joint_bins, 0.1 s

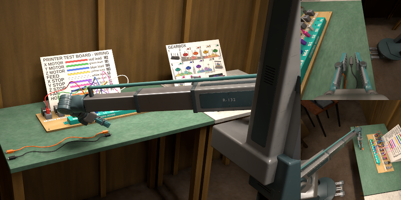R joints -44 77 210 210 -42 -113 -53, 676 413 874, 4 -81 -58, -100 -5 0, 23. Torso joints 708. Base. Camera -798 1046 1691, 79 -47 -40, -49 -87 4

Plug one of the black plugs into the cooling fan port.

128 127 128 128 128 129 129 62 128 128 128 128
